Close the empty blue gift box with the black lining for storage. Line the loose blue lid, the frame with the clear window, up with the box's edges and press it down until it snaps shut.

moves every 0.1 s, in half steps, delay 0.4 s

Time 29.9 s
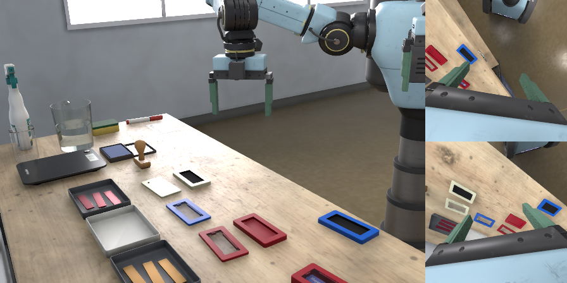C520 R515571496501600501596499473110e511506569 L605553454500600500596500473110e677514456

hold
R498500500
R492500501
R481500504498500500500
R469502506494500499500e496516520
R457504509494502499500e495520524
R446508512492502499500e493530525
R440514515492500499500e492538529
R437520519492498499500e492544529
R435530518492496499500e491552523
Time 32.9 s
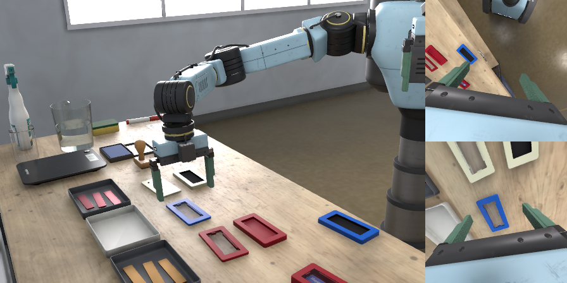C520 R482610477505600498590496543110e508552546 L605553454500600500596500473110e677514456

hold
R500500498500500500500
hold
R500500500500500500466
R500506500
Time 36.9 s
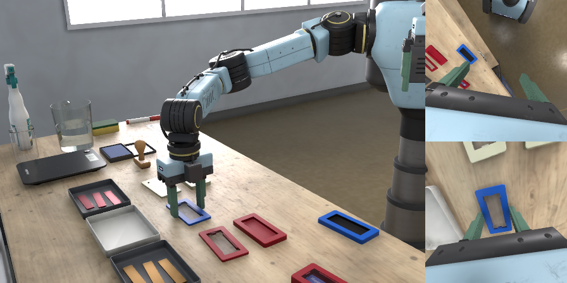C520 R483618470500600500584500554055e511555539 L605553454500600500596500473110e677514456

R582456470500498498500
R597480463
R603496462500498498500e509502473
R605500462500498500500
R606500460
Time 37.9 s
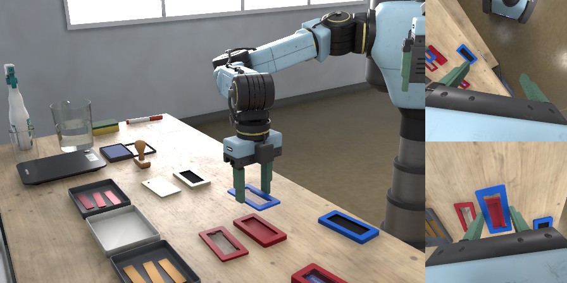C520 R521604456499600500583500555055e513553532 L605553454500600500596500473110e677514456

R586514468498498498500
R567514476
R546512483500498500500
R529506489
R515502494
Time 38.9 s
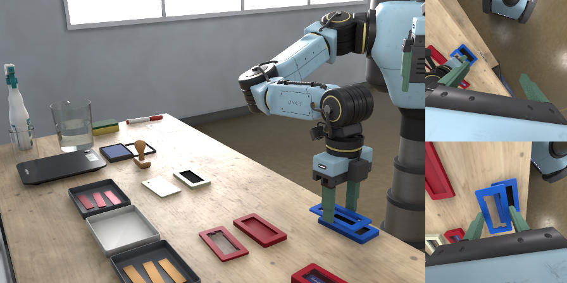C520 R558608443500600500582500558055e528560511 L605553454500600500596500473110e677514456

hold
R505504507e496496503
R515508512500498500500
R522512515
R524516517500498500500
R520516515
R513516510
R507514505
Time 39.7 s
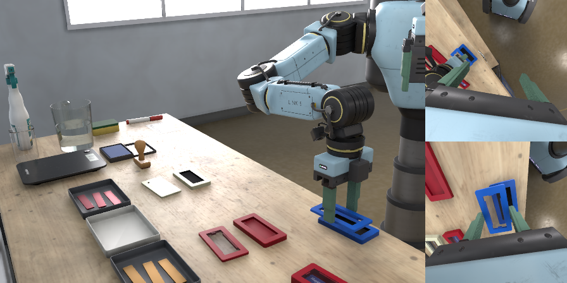C520 R559609444500600500582500558055e528560512 L605553454500600500596500473110e677514456

R504510502
R500508500
R500506500
R500504500
R500502500500498500511
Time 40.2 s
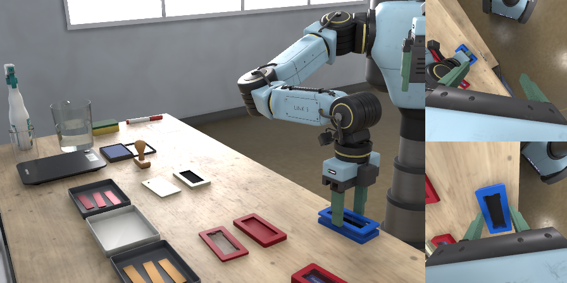C520 R564613447500600500581500559055e528563513 L605553454500600500596500473110e677514456

hold
hold
hold
hold
hold
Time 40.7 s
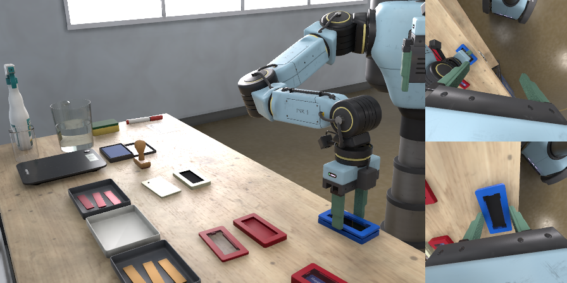C520 R564615447500600500581500559057e528563513 L605553454500600500596500473110e677514456

R500494500
R500488500
R500486500500502500500
R500490500
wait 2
R500500500500500500468
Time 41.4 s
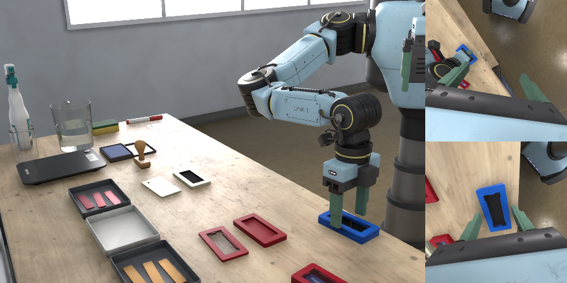C520 R564613447500600500581500559066e528563513 L605553454500600500596500473110e677514456

hold
hold
hold
hold
R500506500
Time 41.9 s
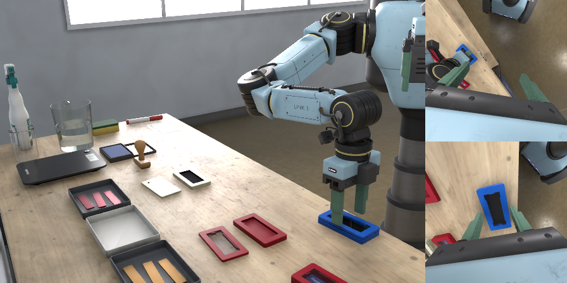C520 R564612447500600500581500559052e528562513 L605553454500600500596500473110e677514456

R500510500
R500512500
R500512500
R500514500
R500518500
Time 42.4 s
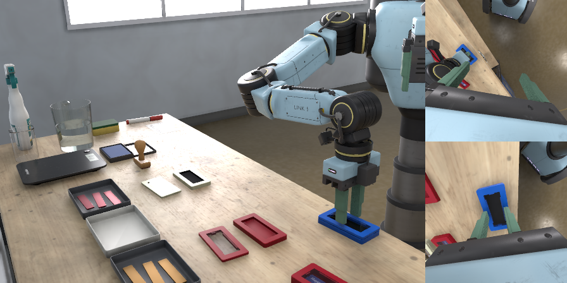C520 R564613447500600500581500559034e528562513 L605553454500600500596500473110e677514456

R500522500
R500528500
hold
hold
hold
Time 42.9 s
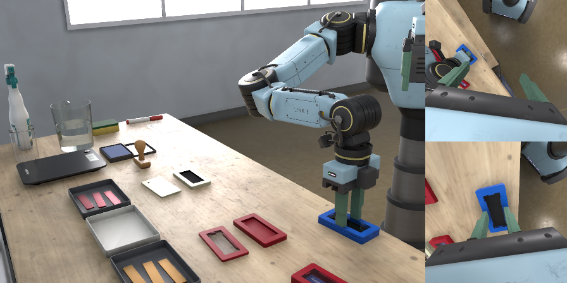C520 R564614447500600500581500559034e528563513 L605552454500600500596500473110e677514456

R500516502
R500502502
R500478502
R500450500500500500540
R502432500498500500540
R500430500500500500534
R498428500
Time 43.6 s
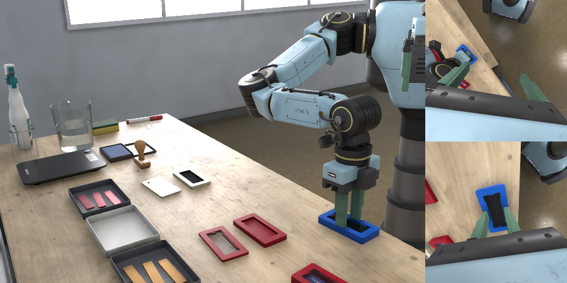C520 R564614447500600500581500559034e528563513 L605553454500600500596500473110e677514456

R500432500500500500500e497464490
R502448500e497466492
R500466500e497474496
R498484500e498486498
Re500494498
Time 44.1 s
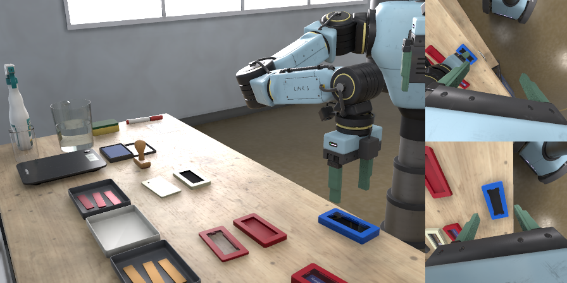C520 R564598447500600500581500559076e527557511 L605553454500600500596500473110e677514456

R500500500
hold
hold
hold
hold
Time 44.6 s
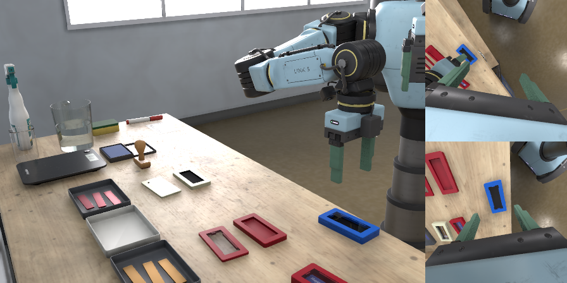C520 R564589447500600500581500559076e526551510 L605553454500600500596500473110e677514456

hold
hold
hold
hold
hold
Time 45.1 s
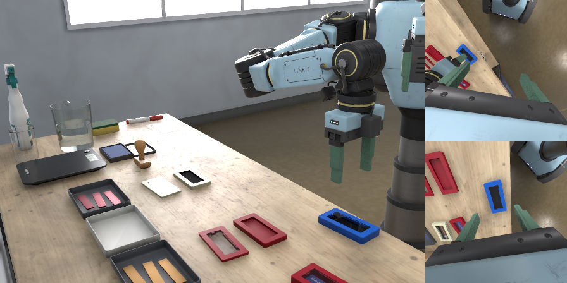C520 R564589447500600500581500559076e526551510 L605553454500600500596500473110e677514456

hold
hold
hold
hold
hold
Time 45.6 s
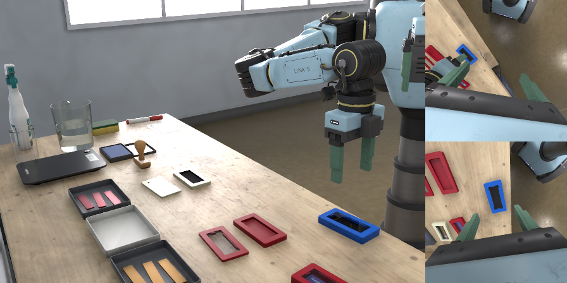C520 R564589447500600500581500559076e526551510 L605553454500600500596500473110e677514456

done
